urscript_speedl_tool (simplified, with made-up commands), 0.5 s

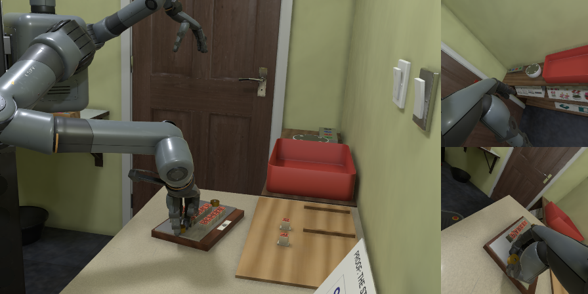R -75 468 993, 1 100 0, 20 0 98, 18, tips 16 30 123, 25 64 124, 6 64 125, -13 40 60. L -106 92 1684, 0 100 0, -84 0 -55, 96, tips 17 13 122, 29 -106 123, 6 -107 125, -18 -107 121. Camera 506, 1 26 97, 100 -5 0

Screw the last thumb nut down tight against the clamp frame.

right: speedl(in_tool([-0.001, 0.002, 0.000, 0.00, 0.01, 1.06]), a=5)
right: rq_move(210)
right: set_thumb([-0.003, -0.024, 0.004])
right: set_index([0.000, 0.013, 0.003])
right: set_middle([0.000, 0.016, 0.006])
right: set_ring([0.000, 0.001, 0.001])
left: speedl(in_tool([-0.001, 0.000, 0.000, 0.00, 0.00, 0.00]), a=5)
left: rq_move(0)
left: set_thumb([0.000, 0.000, 0.000])
left: set_index([0.000, 0.000, 0.000])
left: set_middle([0.000, 0.000, 0.000])
left: set_ring([0.000, 0.000, 0.000])
